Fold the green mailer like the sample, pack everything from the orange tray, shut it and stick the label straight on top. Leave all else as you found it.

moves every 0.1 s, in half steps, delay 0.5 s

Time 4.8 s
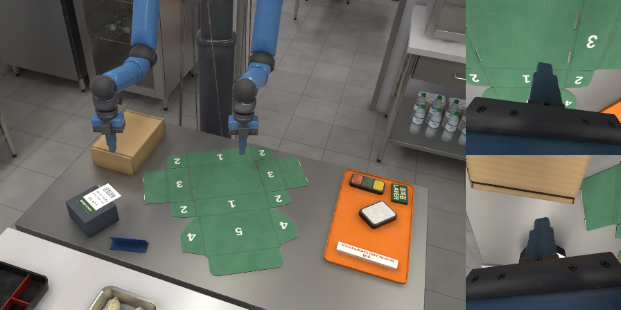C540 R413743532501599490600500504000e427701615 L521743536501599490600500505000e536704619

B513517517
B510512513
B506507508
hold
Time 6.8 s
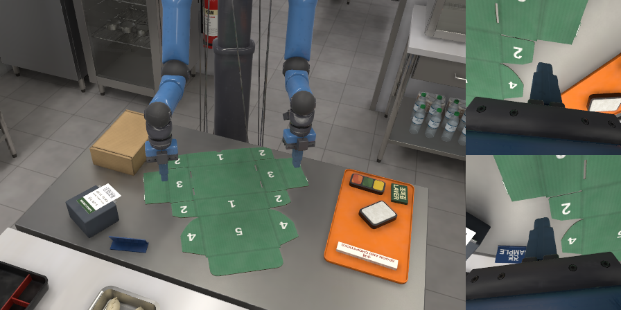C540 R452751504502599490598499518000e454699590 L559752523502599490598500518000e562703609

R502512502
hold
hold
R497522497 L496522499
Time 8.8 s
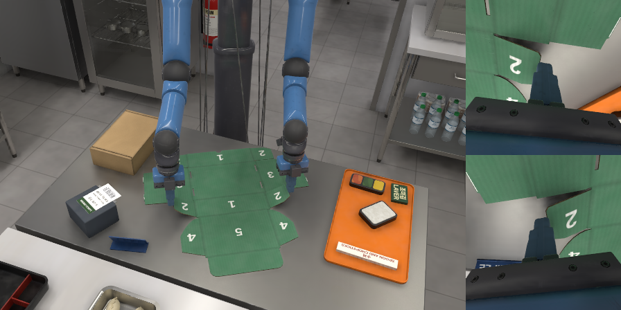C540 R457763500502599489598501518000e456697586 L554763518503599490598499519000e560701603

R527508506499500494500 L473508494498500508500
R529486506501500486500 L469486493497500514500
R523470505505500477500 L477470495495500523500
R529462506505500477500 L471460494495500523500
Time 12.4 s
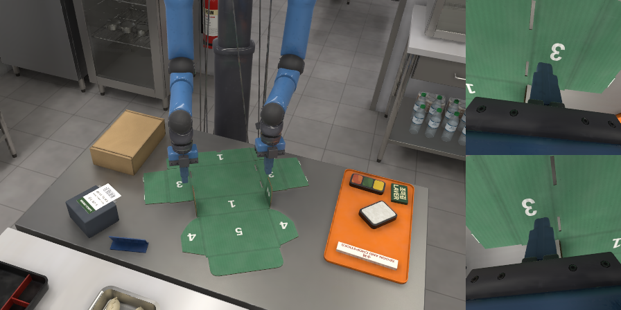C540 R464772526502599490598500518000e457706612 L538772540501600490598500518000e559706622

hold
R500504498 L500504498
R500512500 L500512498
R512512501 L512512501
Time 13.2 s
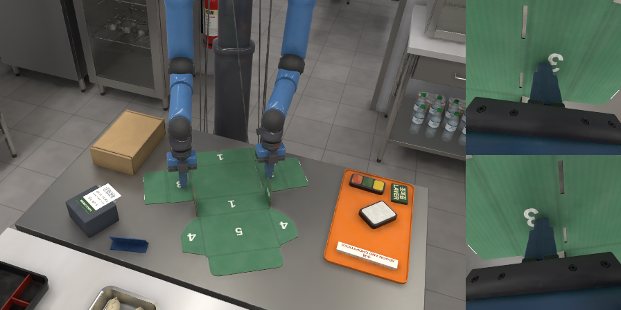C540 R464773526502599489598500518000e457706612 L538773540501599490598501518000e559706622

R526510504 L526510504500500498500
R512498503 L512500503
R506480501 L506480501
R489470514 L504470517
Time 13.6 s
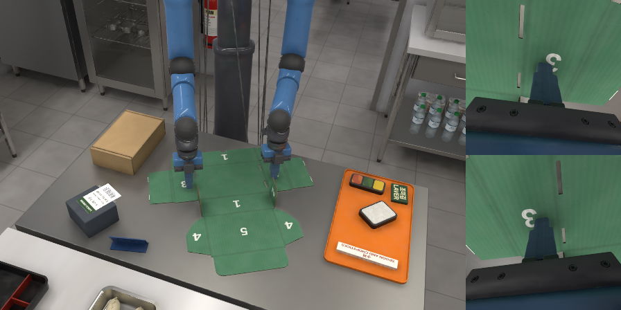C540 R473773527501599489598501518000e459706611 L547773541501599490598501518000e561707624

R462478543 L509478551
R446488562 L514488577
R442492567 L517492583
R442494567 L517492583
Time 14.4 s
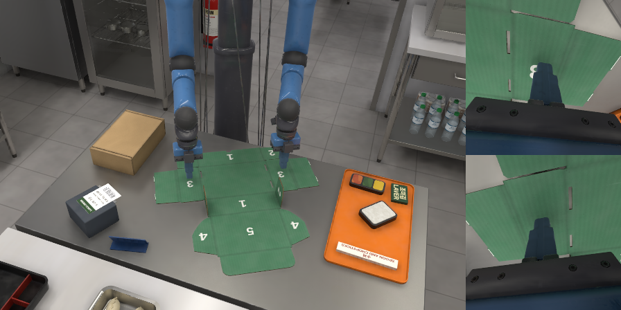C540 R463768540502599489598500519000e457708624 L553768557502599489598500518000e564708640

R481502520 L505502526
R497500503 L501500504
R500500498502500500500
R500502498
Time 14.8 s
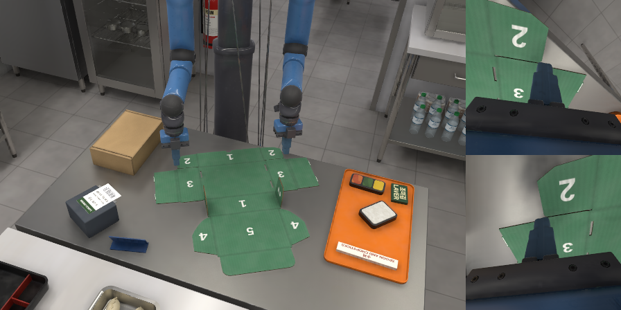C540 R452767554502599489598500518000e457707639 L557767574502599490598500519000e566706658

hold
R502512500 L502512500500502500500
R502532500 L502532500500502502500
R502536500 L502538500
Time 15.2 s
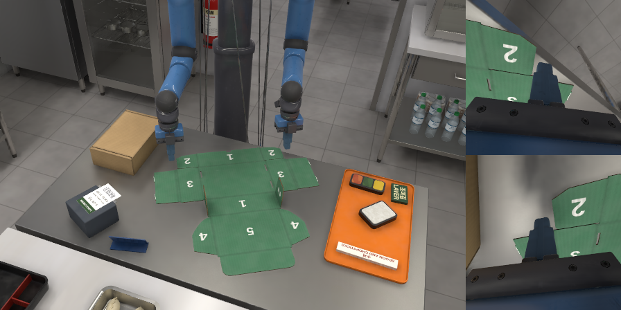C540 R451767555502599490598500519000e458707641 L557767575503599489598500519000e567705661

R502526500 L502526498
R506512499 L495512497
R516506501 L482506496
R520502502 L479502495
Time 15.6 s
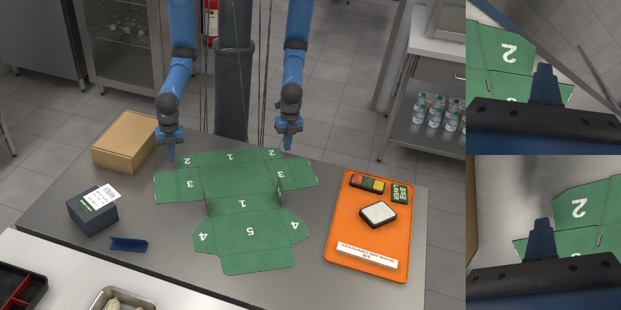C540 R451771555502599490598500518000e458707640 L557771575502599489598500518000e567705660

R514494503 L484494497
R510482500 L489480495
R514466503500500498500 L487464495
R521458509 L479456495
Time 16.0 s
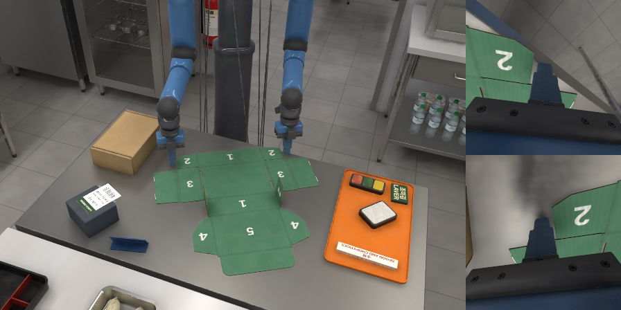C540 R452774555501599490598500519000e457707640 L557774575502599489598500518000e567705659

R528454510 L470452496
R511472505 L488470497
R472506496 L528502504
R455534490502500492500 L543532507498500508500
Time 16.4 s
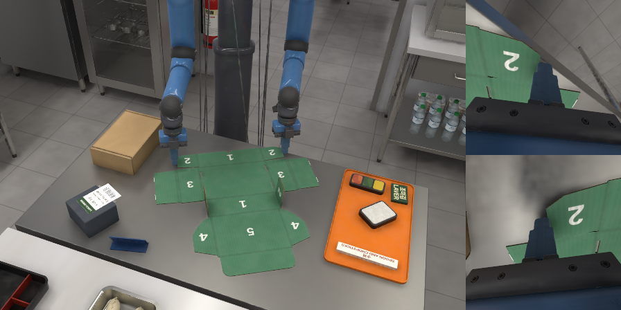C540 R454770555501599490598501518000e457707641 L555770574503599490598499518000e567705659

R473554494504500482500 L525556506496500518500
R500550502504500480500 L498552502496500520500
R521524507 L478524497
R529498506502500492500 L471496494498500510500
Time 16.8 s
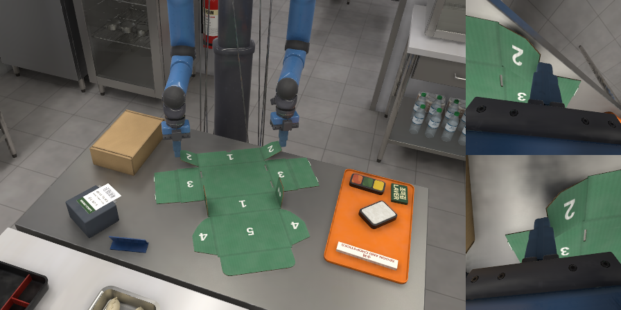C540 R453765556501599490598501519000e457707641 L555764575502599490598500518000e567705659

R527480506502500480500 L477478495496500520500
R525464506504500474500 L477464495494500525500
R535460508505500479500 L467458493495502521500
R549460511505500487500 L453458490497502514500
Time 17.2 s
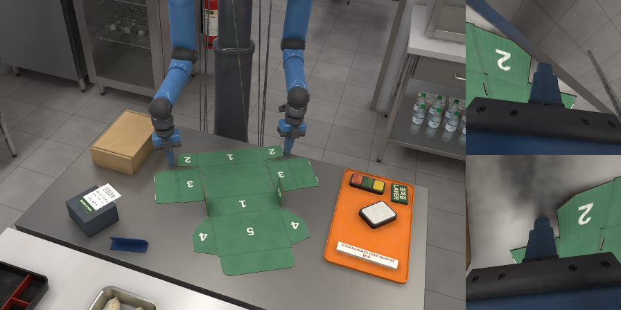C540 R453773556513599492598489518000e458707638 L555774575491599488598512518000e565705661

R564464514 L437462488
R567470513500500498500 L434470485
R567482513 L436482486
R565496512 L437496486
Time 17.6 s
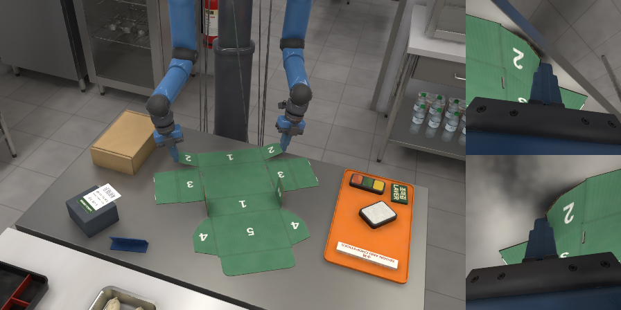C540 R457766556526596494595476518000e458707638 L551766574477596485595525517000e563704662

R561512513 L439510489
R555524512 L443522490
R549534511 L449534489
R541542507 L459540491500500500500
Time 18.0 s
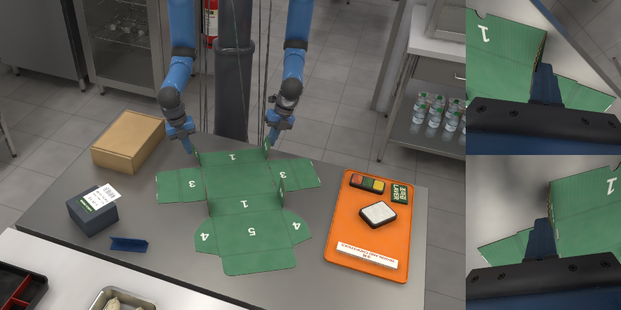C540 R473760559528596495595473517000e457707642 L535760571475596484595528517000e568705659

R529544506500500502500 L471544494500500498500
R518534504 L482534496500500498500
R508514502 L492516500
hold
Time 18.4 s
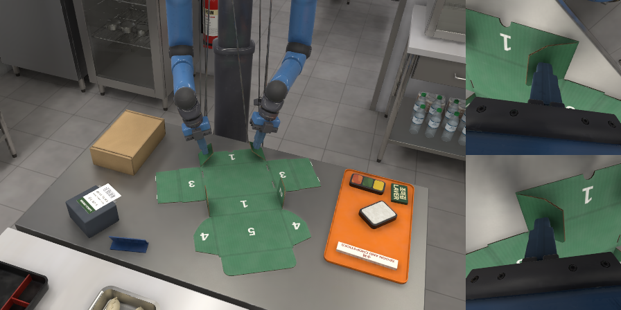C540 R485766562528596495595473517000e454707643 L523766569475596485595527517000e569707652

hold
R502486500500500502500 L498486502502500498500
R498450500501500506500 L503446503503500495500
R492420500502500511500 L515414495504500491500
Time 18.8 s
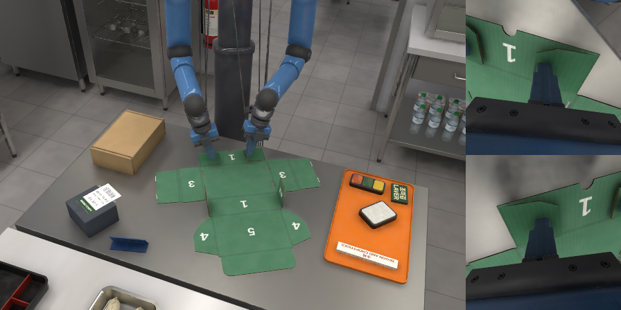C540 R488771562526596495595475518000e453707642 L521771568477596484595526517000e569707649

R487410503503498515500 L529408490504500491500
R473424519503498515500 L543424471504500491540
R455452539503500515500 L551454446506500489540
R439482552505500515500 L551482425506500489540
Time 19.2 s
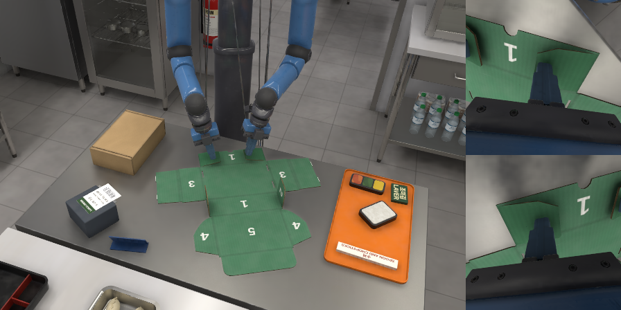C540 R488764562523597495596478518000e452707642 L521763568480597486596522517000e569707648

R435504555505500513500 L547502414505500489540
R447532546503500515500 L543520415505500487540
R469564522503498515500 L539534423505500487540
R489562506502498511500 L529556443503500488540
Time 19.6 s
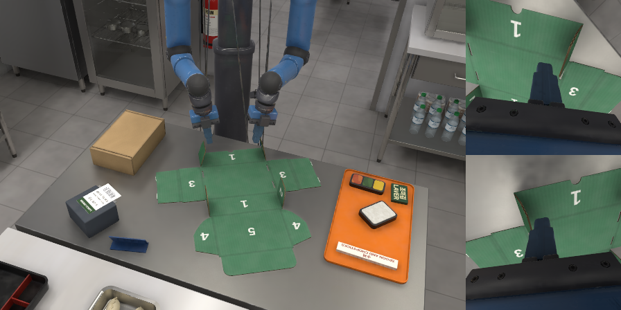C540 R482751567513599497598488518000e452706644 L529750561486598489597516518000e565708641

R498530500501500506500 L516580473502500490540
R500506500 L508572493502500492527
L502536502
hold
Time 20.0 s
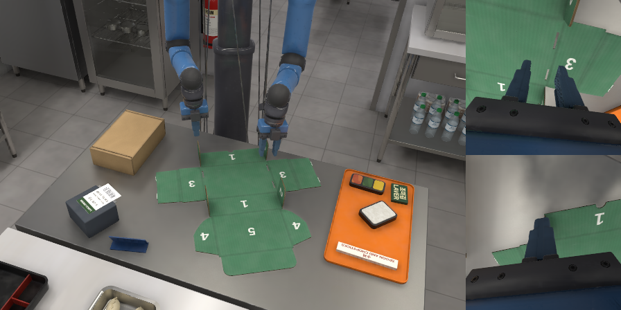C540 R471758576502600500598498518000e450704653 L538754543495600493598506518052e560707624

hold
hold
R508514502 L506520499500502498500
R516526503500502498500 L511540496
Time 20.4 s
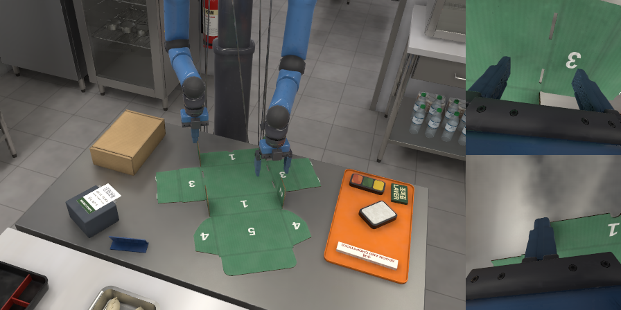C540 R471762576500600500598500518000e449704653 L540767539500600495598501518094e559706620

R512518503 L509546498
L502538498
R502502492 L502528500
R502500480
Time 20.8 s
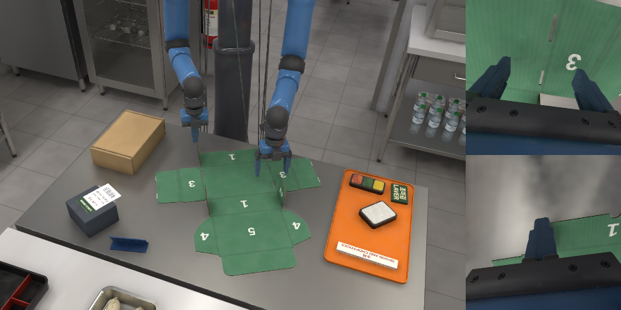C540 R472764576500600500598500518000e449704653 L541770539501600495599500517094e559706620

R504484470
R508466465 L502530500
R508462463
R509464459
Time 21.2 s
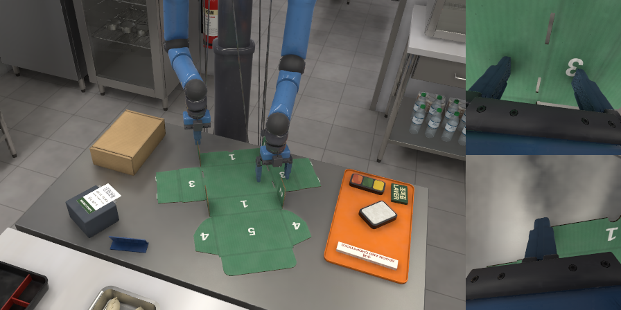C540 R473765576501600500598499517000e449704652 L542773539501600494599500517093e559705619

R512472445
R515478434
R516488426
R517500422
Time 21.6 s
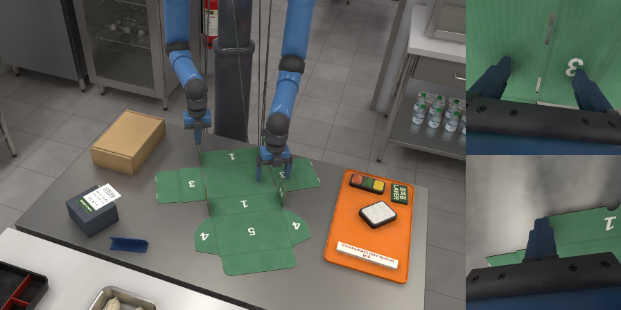C540 R474759571501600500598499517000e451706646 L542773539501600495599500517093e559705618

R517512424
R515520432500500500500
R512522443
R512522455 L502528500498502498500
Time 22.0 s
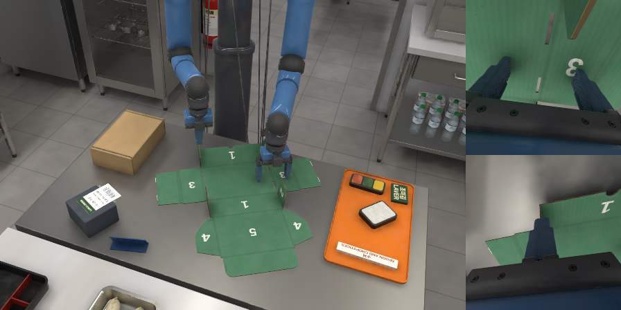C540 R476752558500600500599500517000e455707634 L542773539501600494598500518093e559705618

R510520463 L502528500489502495500
R506516471 L502526500477502495500
R504510482 L502526502467502493500
R502506490 L502524502463502492500
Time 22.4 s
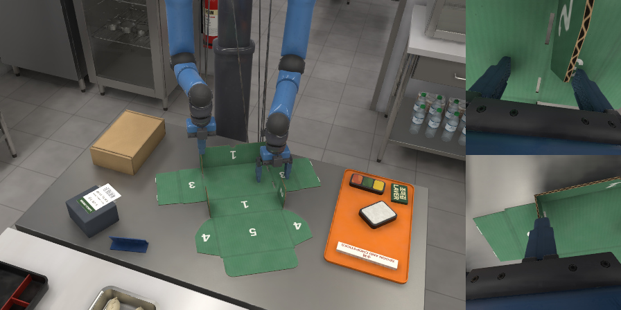C540 R479753545500600499598500517000e458708622 L542773539501600495598500518093e559705618

L502524502463502492500
R501504494 L502526502469502493500
R499494494 L502526502482502496500
R501482484
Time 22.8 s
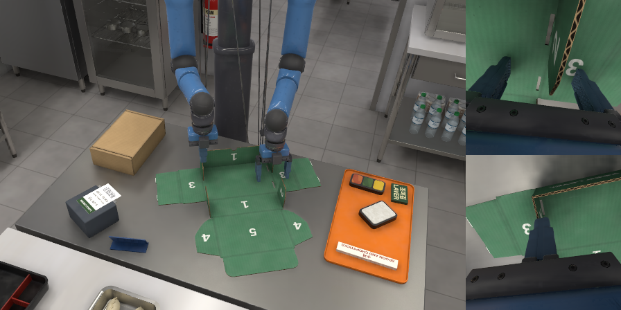C540 R480755541500600500599500517000e459707617 L542773539505597475598500518093e561707627

R509474451498500500500
R514474415
R517486395496500499500
R516500389
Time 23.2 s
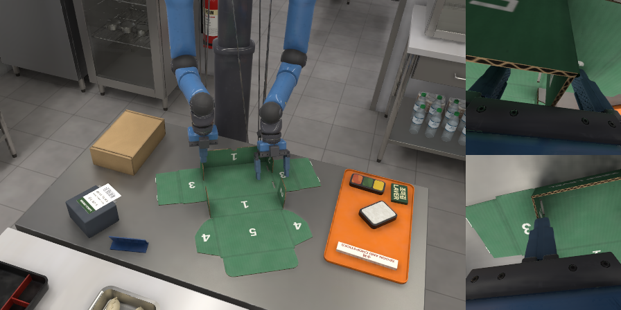C540 R480754540500600500599500517000e459707616 L542772539508590457598500518094e563708638

R516506389496500499500
R516506389494500499500
R516510389494500499500
R515516393494500499500
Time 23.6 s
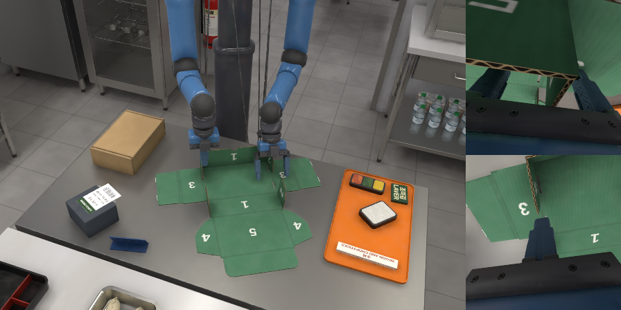C540 R483750522501600497599500517000e463704602 L542772539508590458598500518094e564708638

R513542415494500499500
R509568441494500499500
R505554466
R503522486
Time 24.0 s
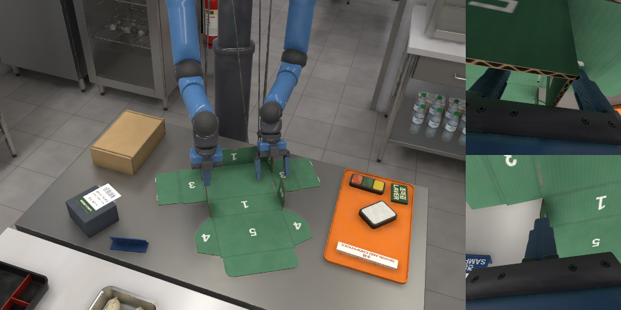C540 R486751501501600495599500517000e467694582 L542772539508590458598500518094e564708638

hold
R500504498
hold
R502516500500498500500
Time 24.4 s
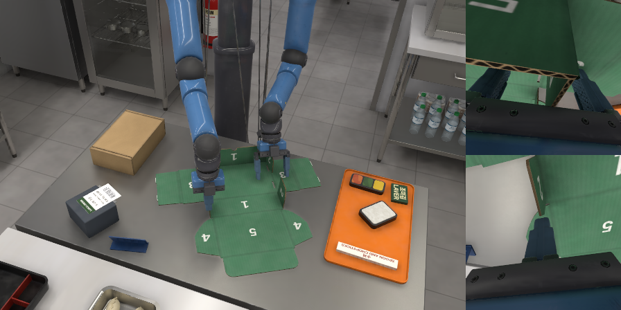C540 R487761488502600492599500517000e470684568 L542772539508590458598500518094e564708638

R503528503
R501510513502498500500
R498478520
R496466530
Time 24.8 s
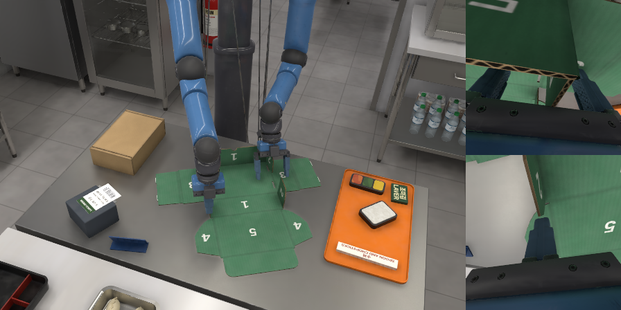C540 R487761488502600491599500517000e470684568 L542772539508590458598500518094e564708638

R496470538
R494476548502500500500
R492482556
R490492565
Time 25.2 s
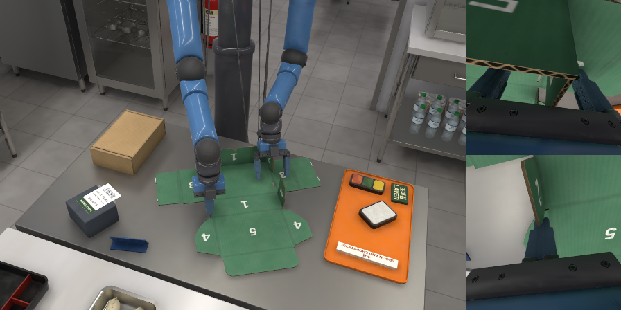C540 R488761490502600491598500519000e469687572 L541772539507590458598500517094e564708638

R489500569
R490512572
R491520568
R492524558
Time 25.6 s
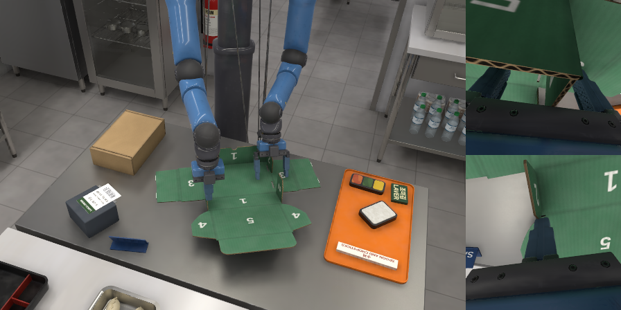C540 R486754500502599490598500519000e467695583 L541772539507590458599500516094e564708638

R494524546
R497522534
R496518526
R499512516
